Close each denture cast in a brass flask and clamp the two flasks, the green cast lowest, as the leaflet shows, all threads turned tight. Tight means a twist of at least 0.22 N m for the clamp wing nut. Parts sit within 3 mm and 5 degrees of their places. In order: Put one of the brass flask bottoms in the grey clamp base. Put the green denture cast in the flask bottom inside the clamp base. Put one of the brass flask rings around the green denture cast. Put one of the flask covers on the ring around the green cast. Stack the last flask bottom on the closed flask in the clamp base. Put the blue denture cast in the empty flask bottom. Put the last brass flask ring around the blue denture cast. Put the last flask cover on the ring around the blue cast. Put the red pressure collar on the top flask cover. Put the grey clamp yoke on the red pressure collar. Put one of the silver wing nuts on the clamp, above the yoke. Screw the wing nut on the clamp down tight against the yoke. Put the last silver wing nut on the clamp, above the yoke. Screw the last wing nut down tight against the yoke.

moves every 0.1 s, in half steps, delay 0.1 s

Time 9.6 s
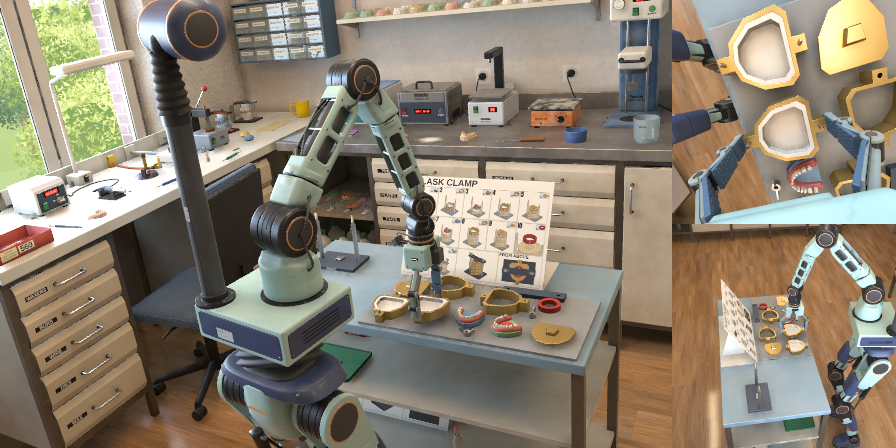C521 R531714640500600500550500587124e499563625

R457414576
R450430589
R448438598
R445446600
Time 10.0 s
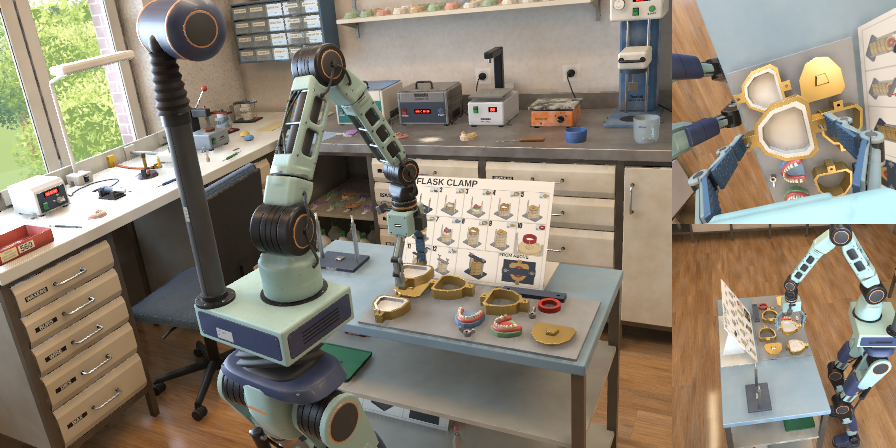C521 R523696655500600500550500587124e482555624

R442450603
R442458603
R443462605
R442462606
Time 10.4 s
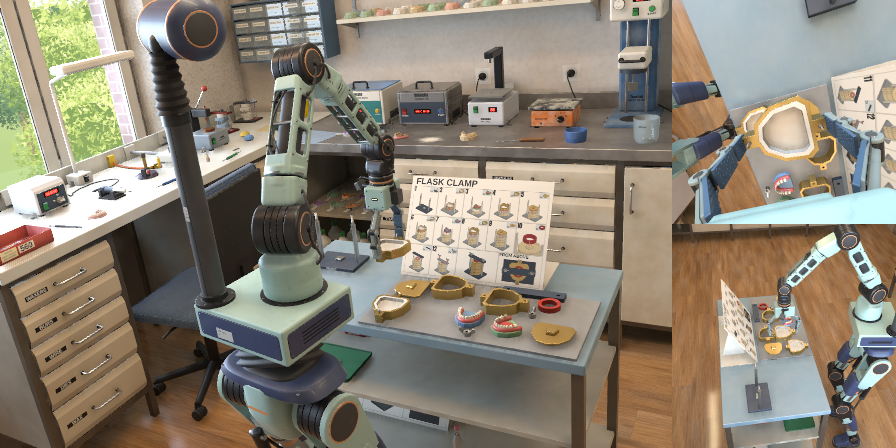C521 R510686677501600499550501587124e471554629

R442464606
R440466607503498501500
R440468607
R440470607
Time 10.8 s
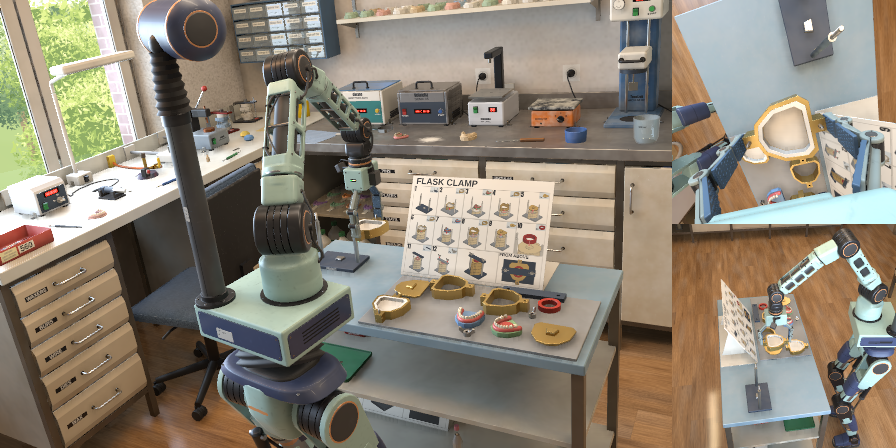C521 R497679701500600499550501587124e465558637

R442470606
R441472609
R442476606
R444484602
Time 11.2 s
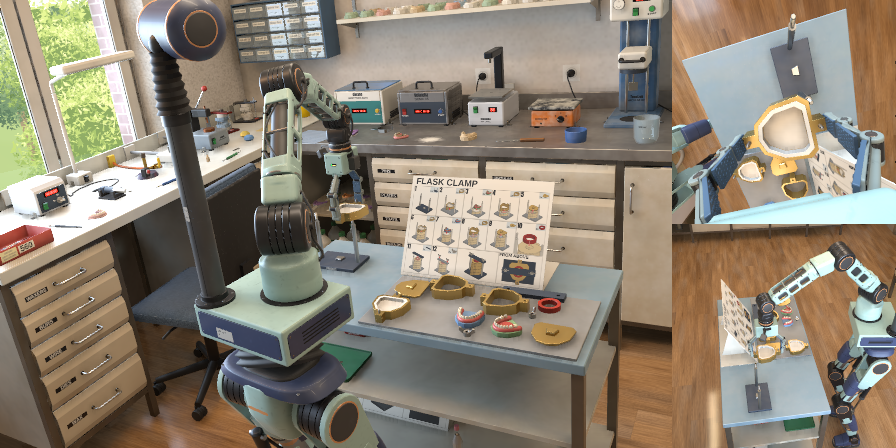C521 R484674724500600499549501587124e460568648

R454494587
R468502560
R484508532
R495504512
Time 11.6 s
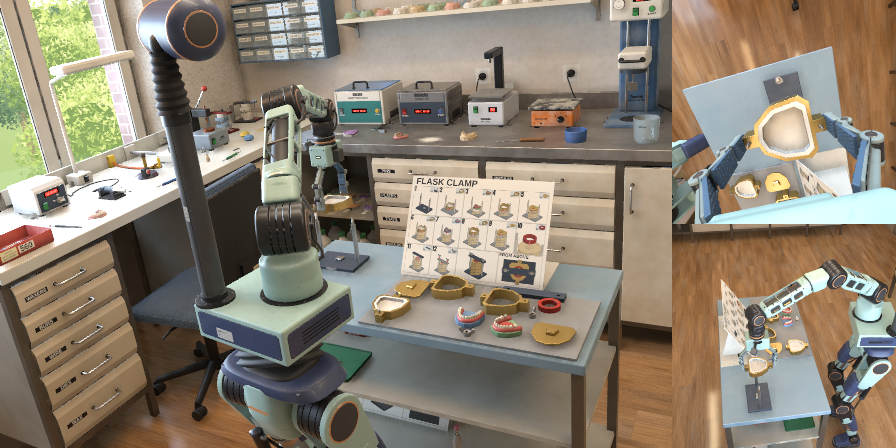C521 R474673742500600499549501587124e458582659

hold
hold
hold
hold
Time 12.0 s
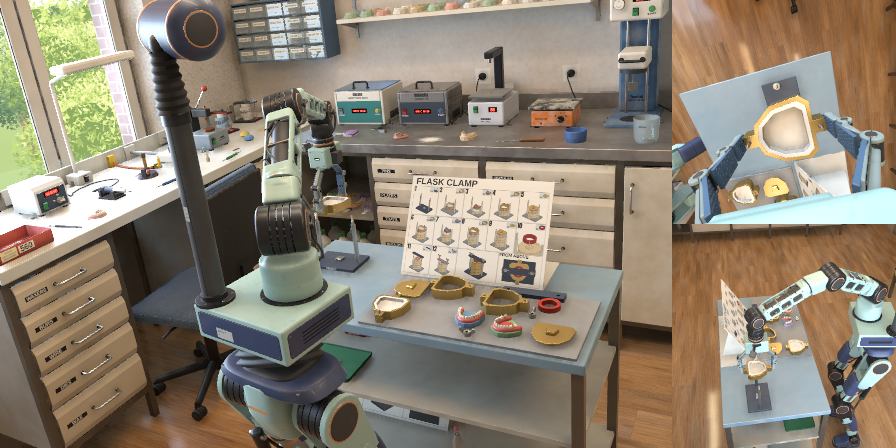C521 R473674744500600500549500587124e458583660

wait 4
R499494498
hold
hold
hold
R500508500
R498524501
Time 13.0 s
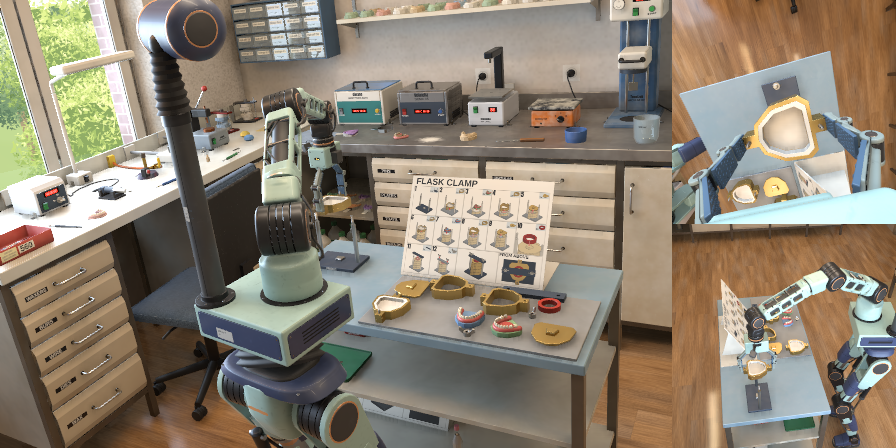C521 R473674744500600500549500587124e457583659

R497552499
R497576499
R497594499
R500600500
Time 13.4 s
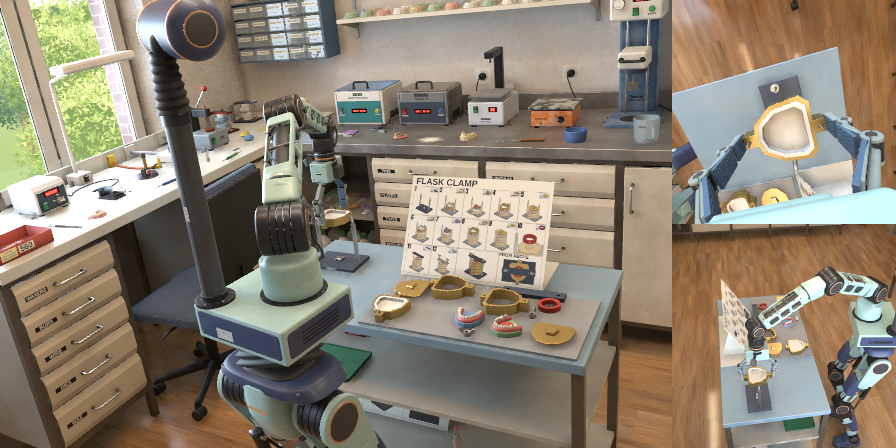C521 R473688744500600500549500587124e457587662

R502602499
R502594499
R499570498
R498546501
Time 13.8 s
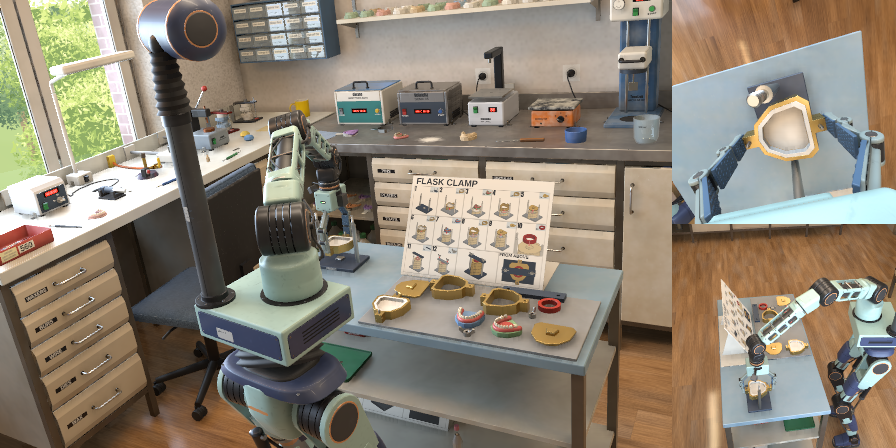C521 R473711744500600500549500587124e458598667

R500528500
R499520498
R499514498
R500512500
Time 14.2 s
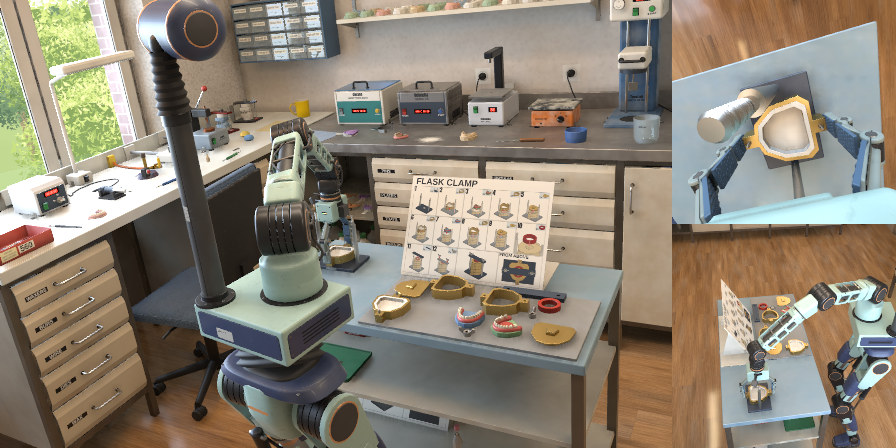C521 R473718744500600500549500587124e458603669

hold
R500500500
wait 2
R500504500499500498511
hold
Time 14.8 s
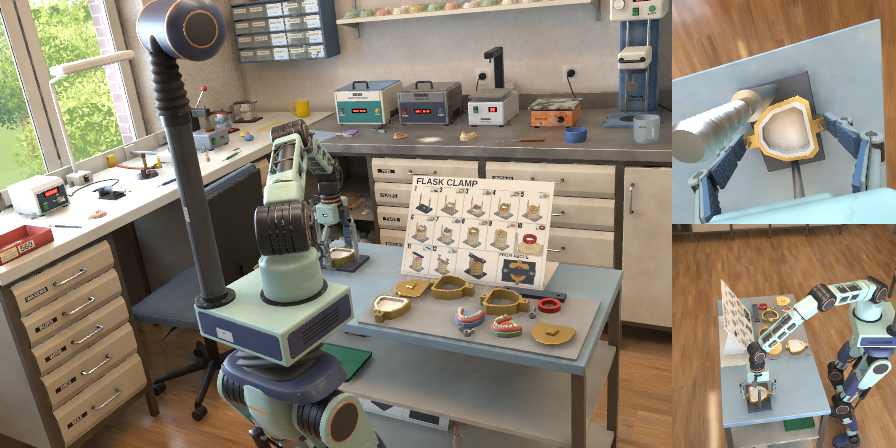C521 R473719744500600500549500587124e458605669

R500504500500500500500
hold
hold
hold
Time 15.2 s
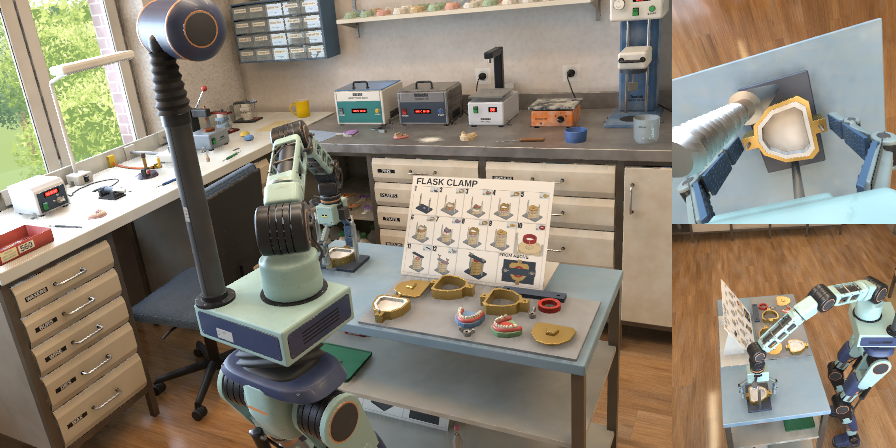C521 R473720744500600500549500587135e458605669

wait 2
R500484500
R500464500
R500432500
R501406497
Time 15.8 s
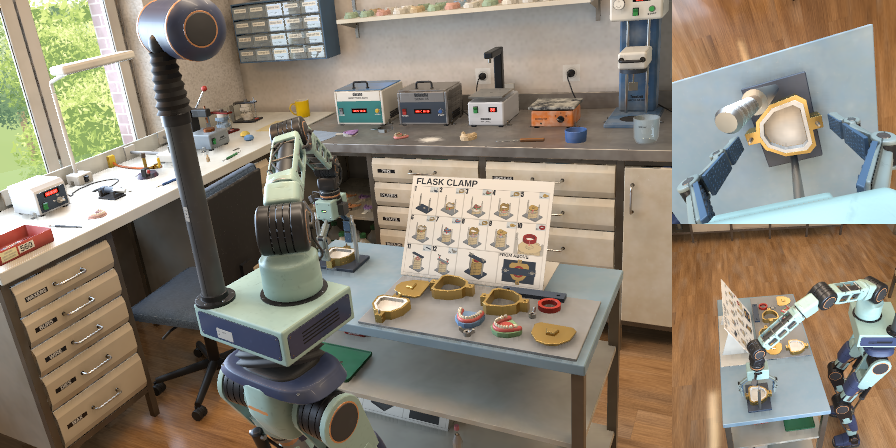C521 R473714744500600500549500587135e458602669

R499384498
R501374497
R507380491
R517388478498500501460
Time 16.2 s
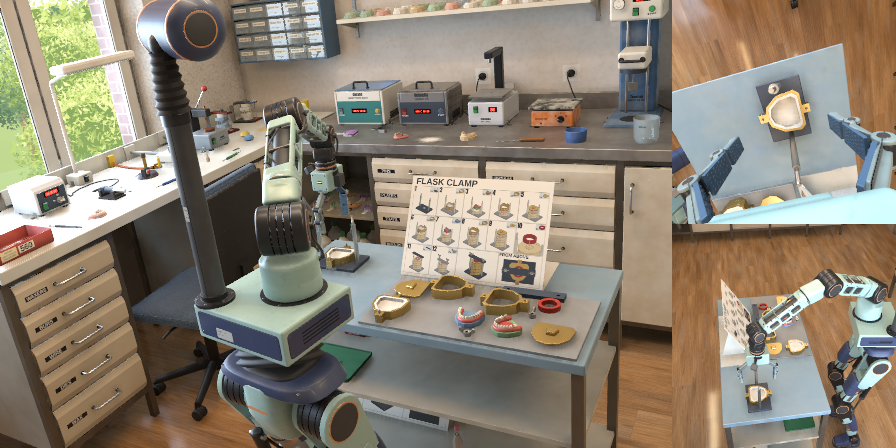C521 R473689743500600501549499587135e457589663

R539412452498498501460
R560434428498498501460
R574460408498498501460
R577482402
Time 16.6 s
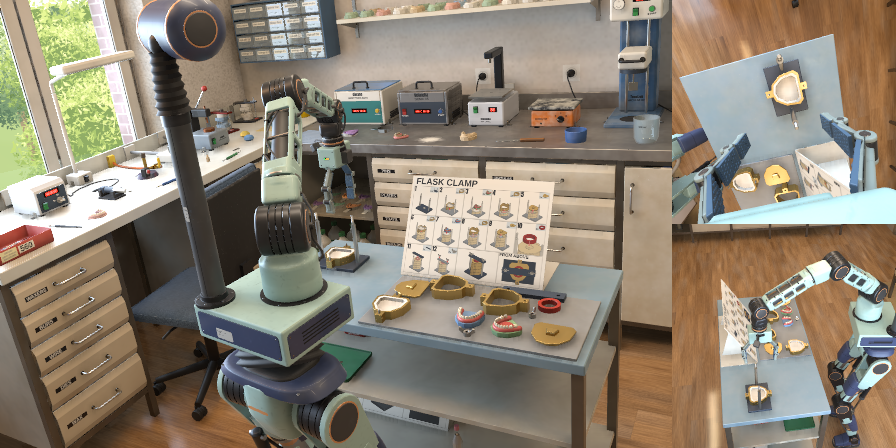C521 R483671731500600500548500588110e460574653

R579498398499498498500
R583508396499498498500
R583516396498496501500
R580520400
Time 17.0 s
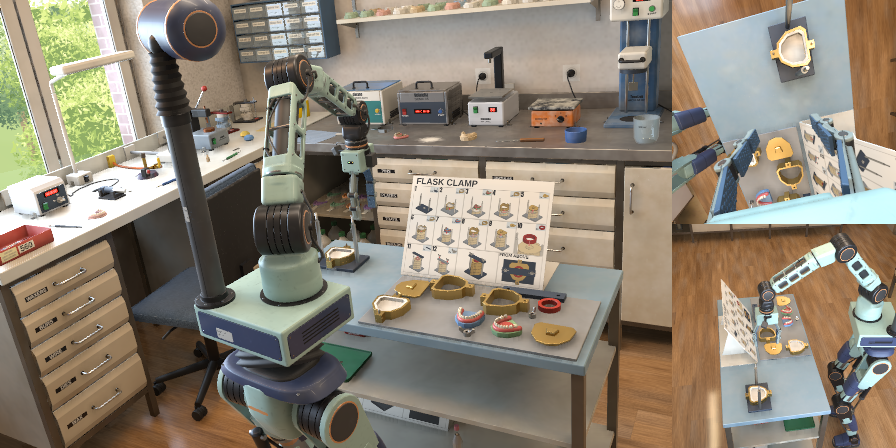C521 R500671709500600501547499588089e465561640

R580524400497498499500
R579526401499498498500
R579530401499496498500
R579532401
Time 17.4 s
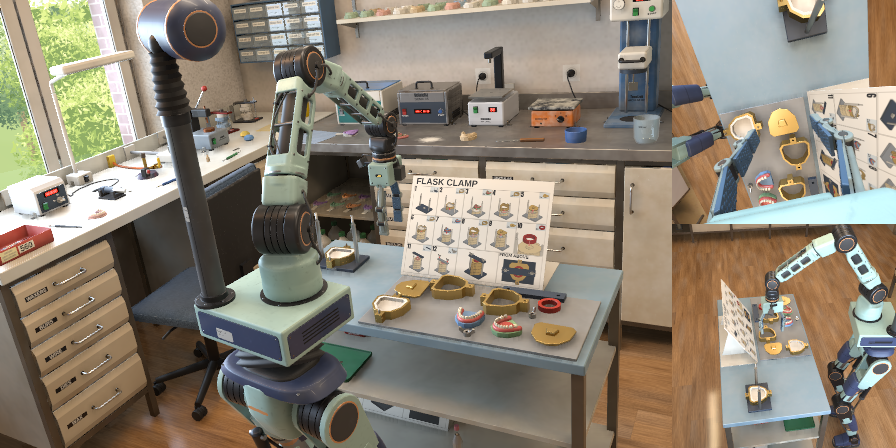C521 R518677687500600501545499590089e473556631

R577532402498498501500
R580534400498498501500
R580536400500496500500
R579536401
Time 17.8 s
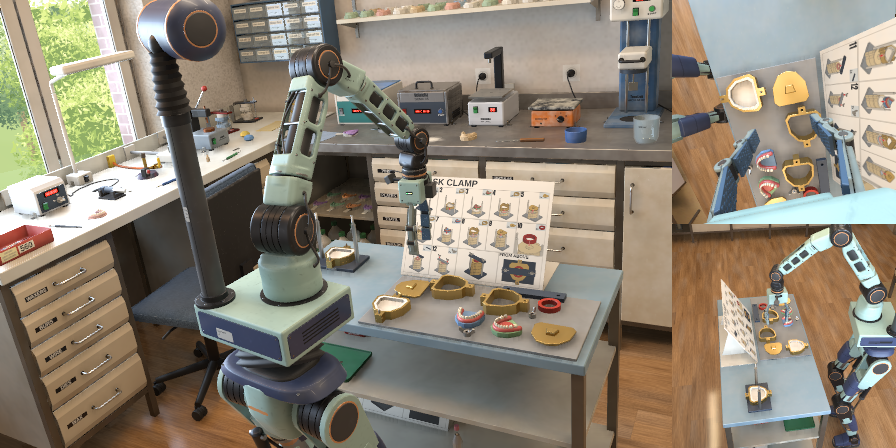C521 R535684665499600500543500591089e482555626

R577536402499498498500e558512476
R580538402499498498500e561516474
R580538402499496498500e564522474
R576538404
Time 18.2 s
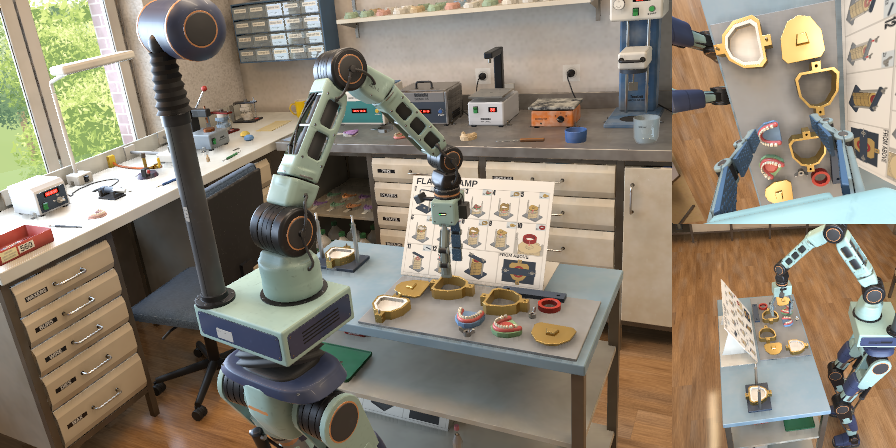C521 R552692644500600500541500591089e495558620

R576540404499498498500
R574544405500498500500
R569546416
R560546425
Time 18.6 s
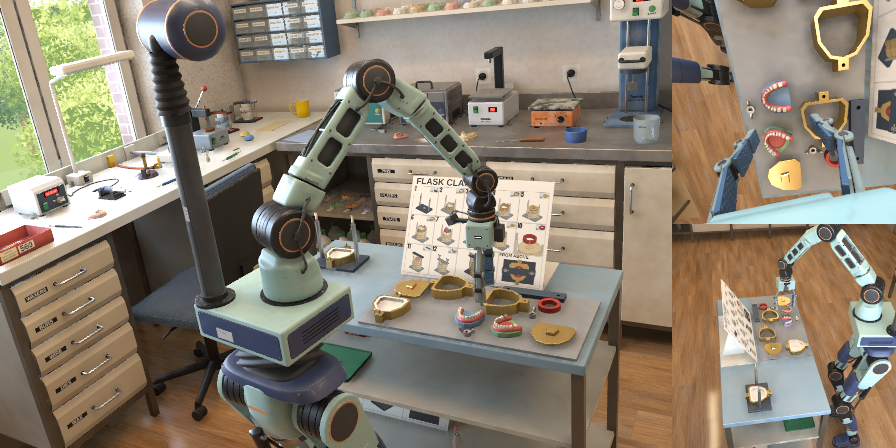C521 R569701623499600500539500592089e510565613

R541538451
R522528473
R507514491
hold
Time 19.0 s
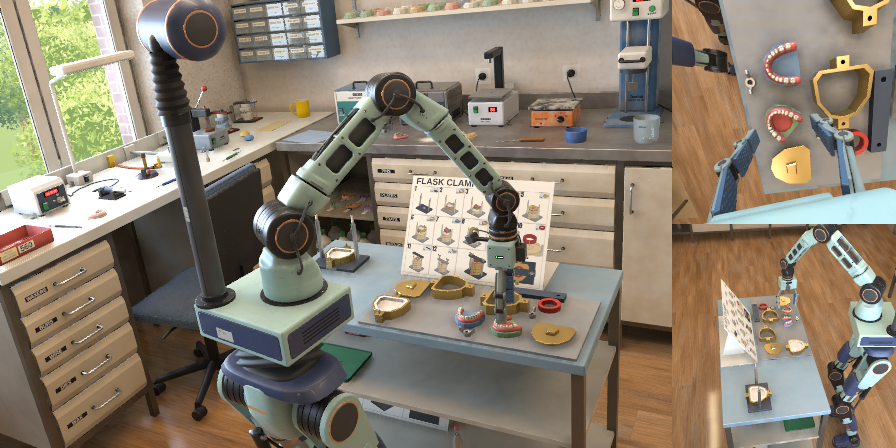C521 R576709613499600500539500592089e519572608

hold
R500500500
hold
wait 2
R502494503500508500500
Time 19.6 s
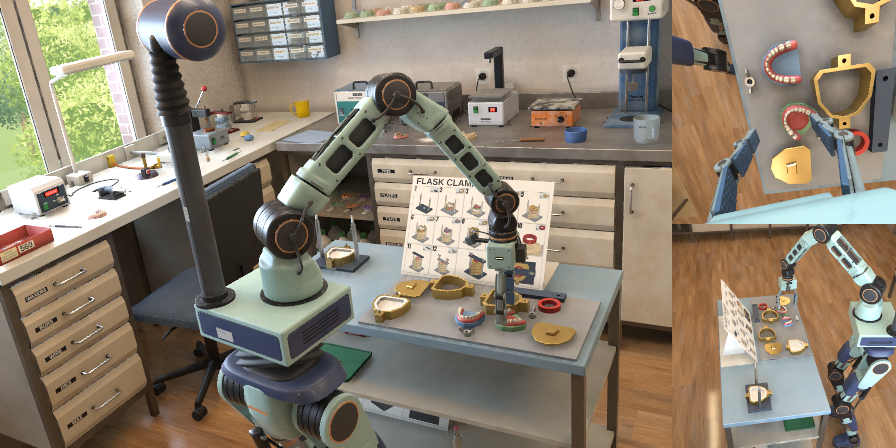C521 R576709613500600500539500592089e520572609

R504490507500522500500
R504486511500540500500
R505486513500556500483
R507486517500564500500
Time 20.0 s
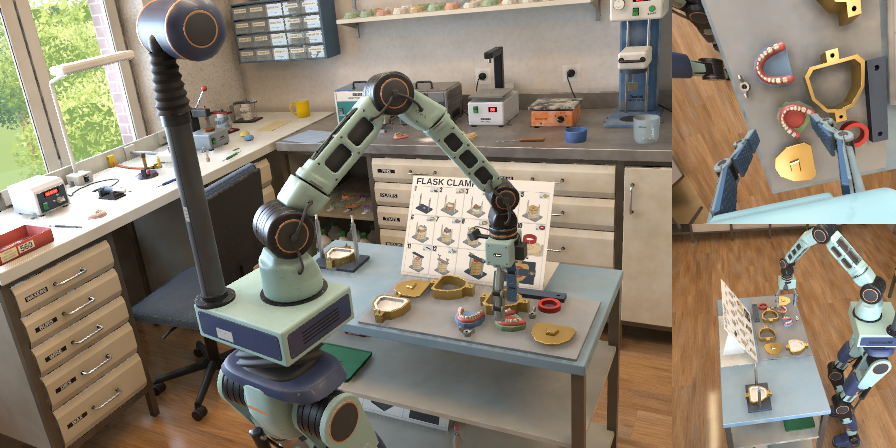C521 R577707615500600500553500585089e518572611

R507490517498566501500
R508502514497566499500
R504514511499564498500
R503518505500548500500
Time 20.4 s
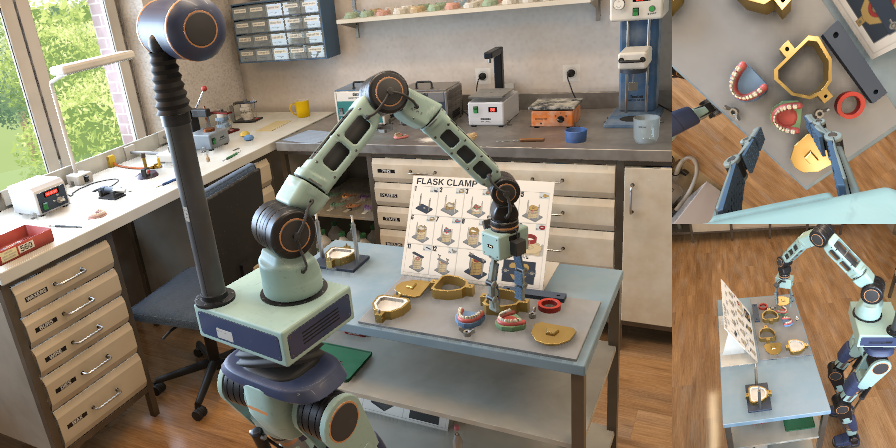C521 R579706618500600500587500549072e516574618

R501514502500530500500
R500508500500514500500
hold
hold
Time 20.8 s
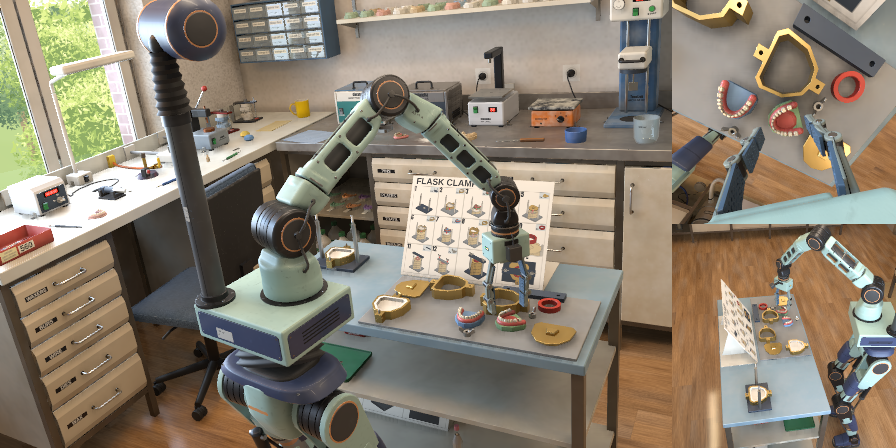C521 R579709619500600500597500525072e517576621

hold
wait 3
R500508500
R500518500
R502530499500502500500
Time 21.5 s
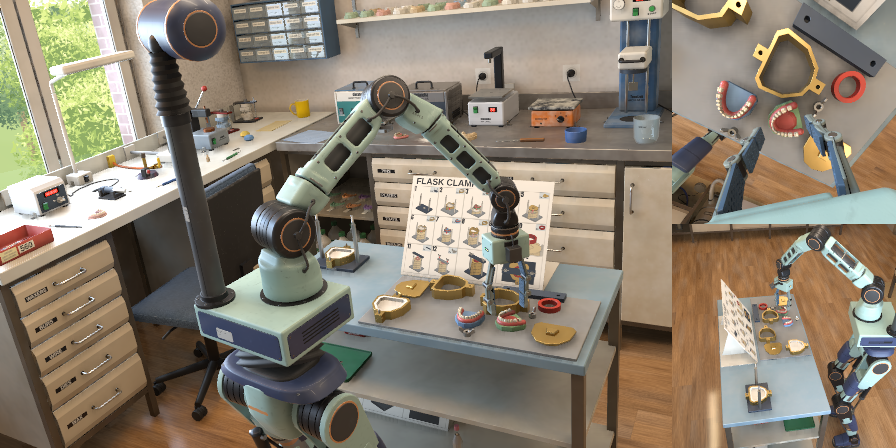C521 R579710619500600500597500525072e517577621

R502536499
R500532500
R500522500
R499512498
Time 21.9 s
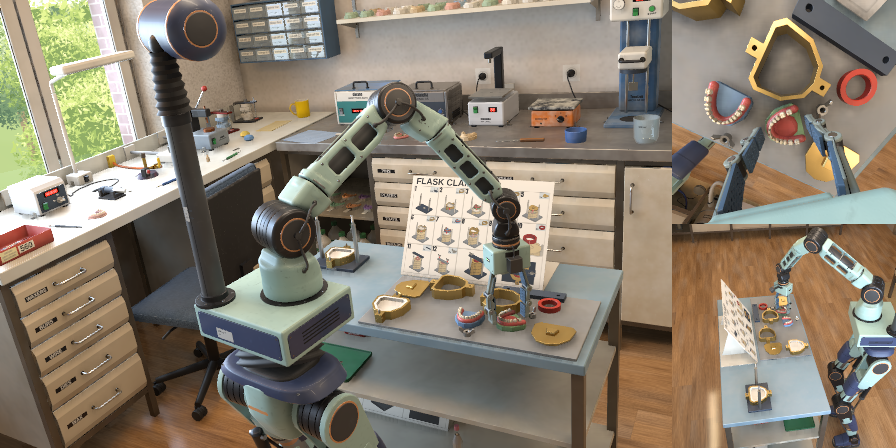C521 R579717619500600500597500524072e520581622

hold
hold
hold
R499500503500500500483
hold
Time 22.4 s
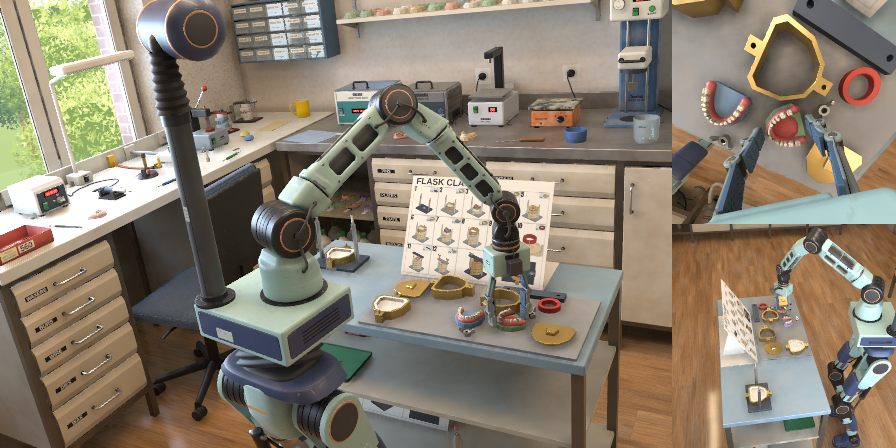C521 R579718619500600500597500524072e521582621

R500500500
hold
hold
hold
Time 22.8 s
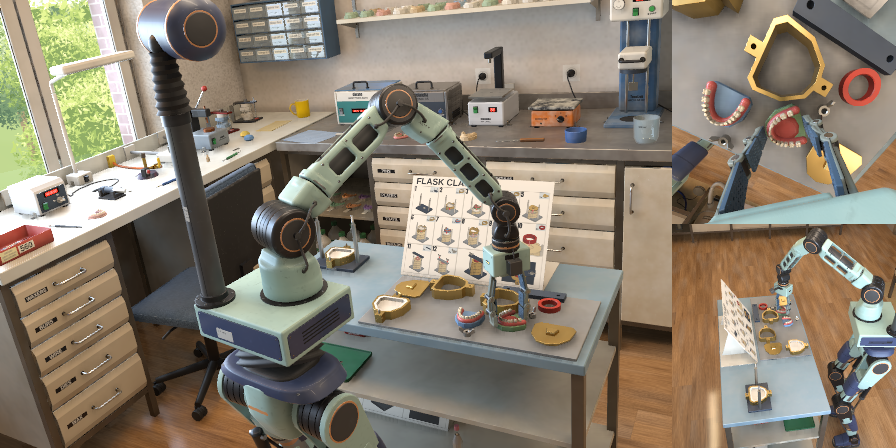C521 R579718619500600500597500524064e521582622

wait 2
R500486500
R498468501
R491440512
R477420525500498500500
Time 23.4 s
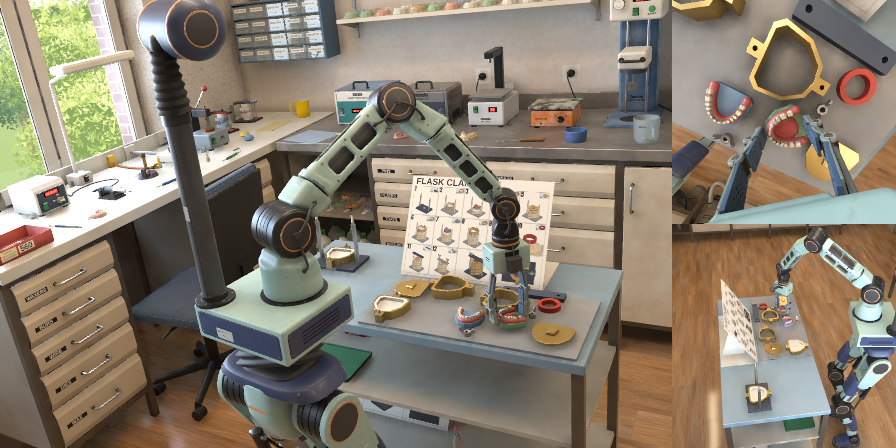C521 R579714619500600500597500524064e519579621

R460412547500492500500
R443420566500488500500
R431434580498484501500
R426444587498482501500
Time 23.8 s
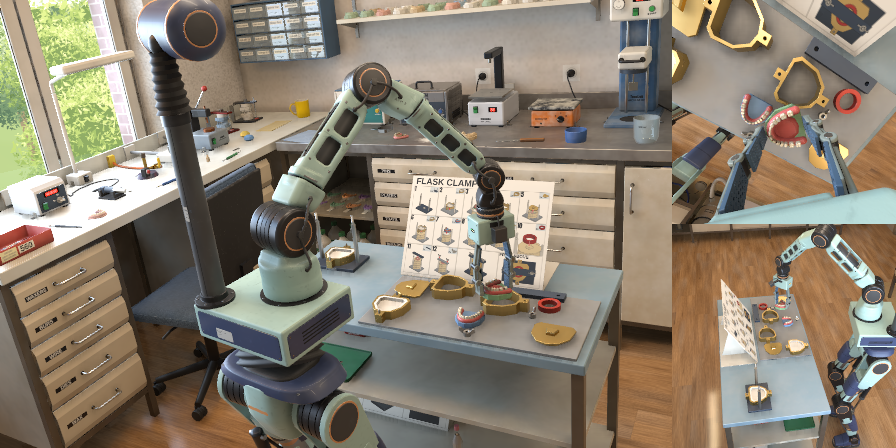C521 R571697628501600500596499529064e506567623

R424452591500480500500
R422458592501480502500
R422464592501480502500
R421468595501480502500
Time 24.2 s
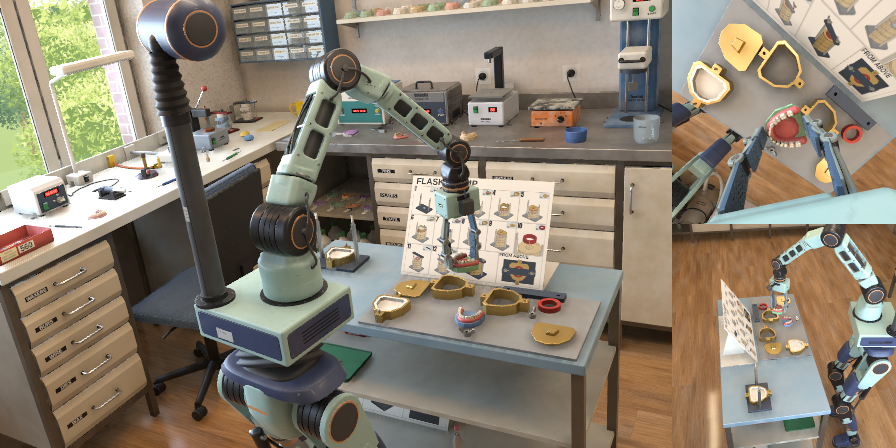C521 R554686648501600500591499542064e490559626

R421472595500480500500
R421474595500480500500
R419474596500480500500
R418476594500480500500
